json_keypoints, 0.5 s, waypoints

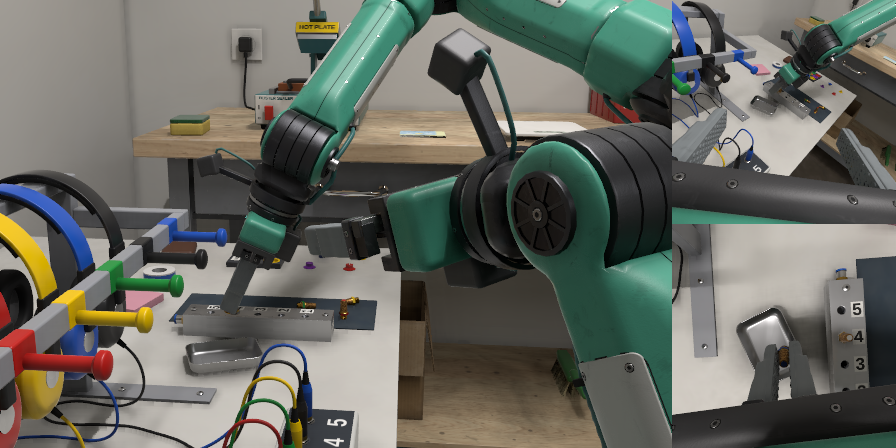R 593 -325 76, 41 -5 -91, -5 -100 3, 11. L 446 8 260, 38 -89 -26, -90 -42 14, 110. Camera 521 532 391, -6 -97 -25, -100 6 1
{"right": {"points": [544.1, -319.2, 185.4, 593.6, -310.0, 75.4, 591.9, -340.8, 76.4]}, "left": {"points": [400.6, 114.9, 291.2, 387.6, -19.1, 269.0, 504.1, 35.6, 250.7]}}

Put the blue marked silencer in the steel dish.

{"right": {"points": [548.2, -301.4, 142.9, 610.2, -299.0, 39.7, 608.2, -318.9, 40.0]}, "left": {"points": [400.8, 115.1, 291.1, 387.8, -18.9, 269.0, 504.3, 35.8, 250.8]}}
